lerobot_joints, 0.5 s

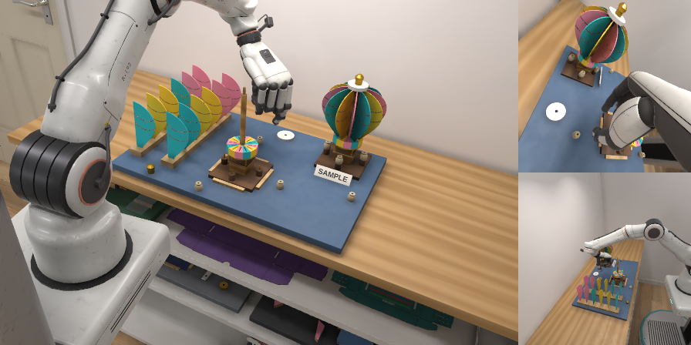R joints 4 46 69 -61 100 90, 683 -158 993, -2 6 -100, -45 -89 -5, 24, tips 22 35 176, 22 98 178, 9 62 105, -14 57 94, -30 55 85. Torso joints 589. Base. Camera -405 -441 1613, 78 21 -59, 30 -95 5
{"j1.pos": 4.0, "j2.pos": 45.7, "j3.pos": 69.2, "j4.pos": -61.3, "j5.pos": 100.2, "j6.pos": 89.7, "grip.pos": 18, "thumb_x.pos": 21.7, "thumb_y.pos": 34.6, "thumb_z.pos": 176.3, "index_x.pos": 21.5, "index_y.pos": 98.0, "index_z.pos": 177.7, "middle_x.pos": 9.0, "middle_y.pos": 61.9, "middle_z.pos": 105.4, "ring_x.pos": -14.0, "ring_y.pos": 56.8, "ring_z.pos": 93.7, "little_x.pos": -30.4, "little_y.pos": 55.4, "little_z.pos": 84.8, "t1.pos": 588.9, "forward.pos": 0.0, "left.pos": 0.0, "turn_left.pos": 0.0}

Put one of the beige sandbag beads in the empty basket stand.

{"j1.pos": 2.1, "j2.pos": 61.6, "j3.pos": 50.4, "j4.pos": -64.3, "j5.pos": 116.7, "j6.pos": 99.5, "grip.pos": 17, "thumb_x.pos": 21.8, "thumb_y.pos": 34.5, "thumb_z.pos": 176.3, "index_x.pos": 21.3, "index_y.pos": 98.1, "index_z.pos": 177.5, "middle_x.pos": 8.8, "middle_y.pos": 62.4, "middle_z.pos": 105.1, "ring_x.pos": -14.4, "ring_y.pos": 57.2, "ring_z.pos": 93.5, "little_x.pos": -29.5, "little_y.pos": 55.1, "little_z.pos": 84.3, "t1.pos": 589.0, "forward.pos": -0.1, "left.pos": -0.2, "turn_left.pos": 0.0}
